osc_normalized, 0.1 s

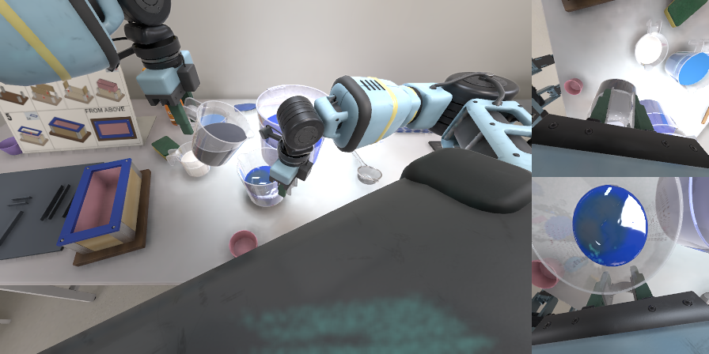R 364 -211 89, 5 -1 -100, 51 -86 3, 35. L 510 -38 250, -2 -5 -100, 84 -54 1, 33. Base. Head -26 52. Camera 123 -33 502, 56 -27 -78, -44 -90 0

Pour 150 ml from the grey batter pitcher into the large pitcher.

[0.000, 0.000, 0.000, 0.000, 0.000, 0.000, 0.54, -0.004, -0.002, 0.001, -0.028, 0.014, 0.000, 1.00, 0.000, 0.000, 0.000, 0.000, 0.000]
